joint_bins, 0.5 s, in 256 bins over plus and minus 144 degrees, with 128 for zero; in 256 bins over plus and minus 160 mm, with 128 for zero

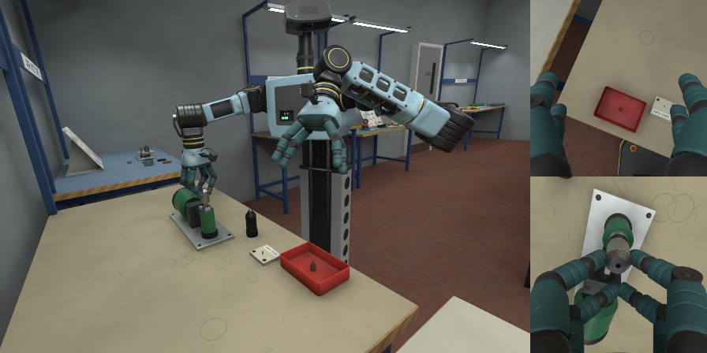R joints 76 30 -79 89 78 -94 57, 506 -104 155, 0 0 -100, 100 2 0, 16, tips 19 -17 130, 19 16 131, -19 5 127, -19 -5 127. L joints 45 57 -29 126 -127 100 -41, 505 267 280, 55 4 -83, 7 -100 0, 112, tips 19 66 131, 19 -66 131, -19 -66 131, -19 66 131. Torso joints 724. Base. Camera 948 521 399, -74 -62 -27, -63 78 -6

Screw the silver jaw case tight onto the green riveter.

128 128 128 129 128 128 142 4 128 128 128 128 128 128 128 128 128 128 128 128 128 128 128 128 128 128 128 255 128 128 128 128 128 128 128 128 128 128 128 128 128 128 128 128
